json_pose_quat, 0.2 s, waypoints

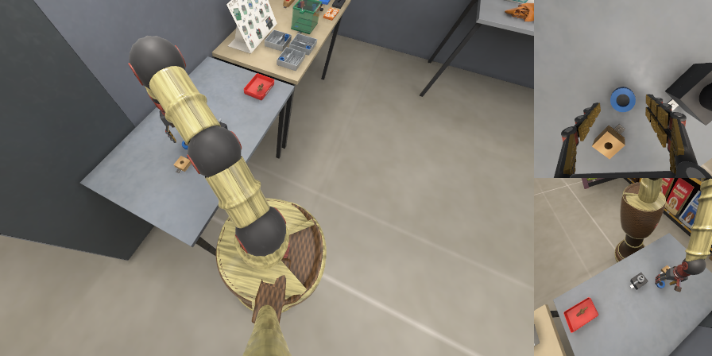R 551 -446 69, 0 -1 -100, -85 -52 0, 88. Camera -7 123 935, 10 -45 -89, -97 -23 0
{"arm": {"position": [0.551, -0.446, 0.069], "rotation": [0.002, 0.873, -0.488, 0.003], "gripper": 0.088}}

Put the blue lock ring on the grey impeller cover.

{"arm": {"position": [0.551, -0.445, 0.065]}}
